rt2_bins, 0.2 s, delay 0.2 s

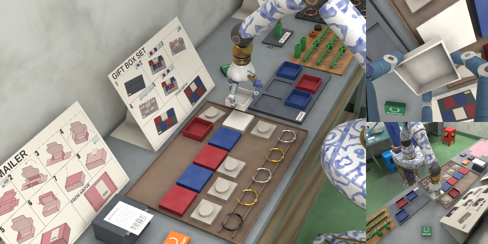R 573 -112 81, 4 -4 -100, 87 49 1, 81, tips 0 -49 146, 42 25 146, -42 24 146. Base. Camera -44 1222 1172, 42 -65 -63, -86 -50 -6

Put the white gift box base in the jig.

0 114 86 128 126 126 127 136 128 128 128 128 128 128 128 128 128 128 128 128
